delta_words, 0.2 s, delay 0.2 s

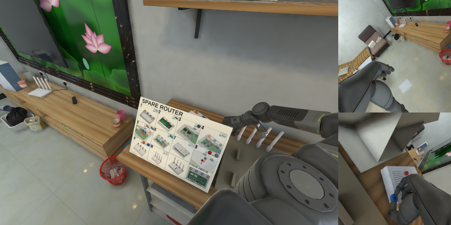R 312 577 482, 3 99 17, -98 0 18, 8, tips 18 31 106, 18 62 108, 7 45 63, -10 42 56, -22 42 51. L -511 213 -121, 0 100 0, 76 0 -65, 96, tips 15 12 123, 21 -106 124, 4 -106 125, -13 -107 122, -28 -104 102. Base. Head -39 40. Camera 638, 1 66 75, 100 -1 0

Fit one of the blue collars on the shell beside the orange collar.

R left 50 away 108 cw 19 close 8t500504497i501493497m500499500r500500500l501499501 L right 0 B500500500
